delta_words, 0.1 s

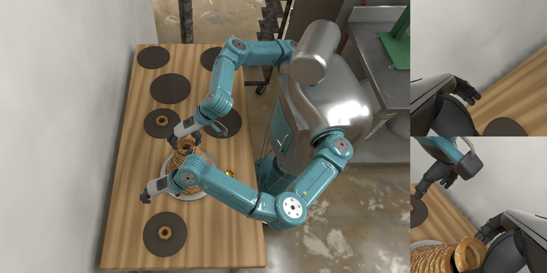R -61 846 507, -2 100 0, -99 -2 -16, 57, tips 15 12 125, 21 83 126, 4 84 126. L -136 893 337, 0 100 0, 99 0 15, 80, tips 15 1 124, 21 -94 125, 4 -94 125. Base. Camera 1976, 0 84 54, 100 -1 0

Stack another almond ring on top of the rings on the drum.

R down 17 tipaway 0 close 15t501513499i500491499m500494499 L right 0 open 1t500500500i500499500m500500500 B500500500
